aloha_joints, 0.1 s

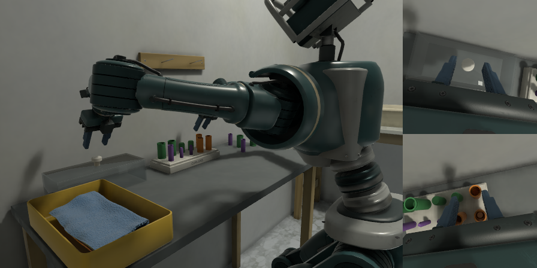R joints 91 30 -86 97 -121 81 67, 583 -100 139, 58 0 -82, 2 -100 2, 45. L joints 114 65 -112 96 -99 59 35, 581 375 157, 57 1 -82, 1 -100 0, 50. Torso joints 286. Base. Camera -237 741 345, 68 -70 -20, -72 -69 -2
[1.983, 1.129, -1.962, 1.668, -1.736, 1.022, 0.616, 0.46, 1.583, 0.526, -1.499, 1.694, -2.117, 1.409, 1.165, 0.41, 0.286, 0.000, 0.000, 0.000]

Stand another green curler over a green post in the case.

[1.983, 1.129, -1.962, 1.669, -1.737, 1.022, 0.617, 0.46, 1.576, 0.604, -1.492, 1.736, -2.110, 1.396, 1.132, 0.41, 0.286, 0.000, 0.000, 0.000]
